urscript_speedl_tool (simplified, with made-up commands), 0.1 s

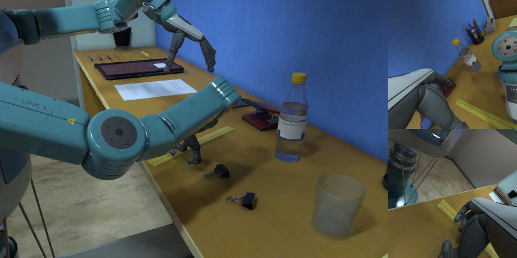R -27 416 733, -1 100 0, -74 0 67, 30, tips 16 16 107, 16 78 107, 6 43 74. L -9 201 842, 0 100 0, -97 0 -22, 96, tips 15 12 123, 21 -106 124, 4 -106 125. Camera 429, 1 41 91, 100 -1 0

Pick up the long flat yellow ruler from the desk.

right: speedl(in_tool([-0.006, 0.006, 0.007, 0.07, -0.02, -0.07]), a=5)
right: rq_move(176)
right: set_thumb([0.000, 0.000, 0.000])
right: set_index([0.000, 0.000, 0.000])
right: set_middle([0.000, 0.000, 0.000])
left: speedl(in_tool([0.000, 0.000, 0.000, 0.00, 0.00, 0.00]), a=5)
left: rq_move(0)
left: set_thumb([0.000, 0.000, 0.000])
left: set_index([0.000, 0.000, 0.000])
left: set_middle([0.000, 0.000, 0.000])
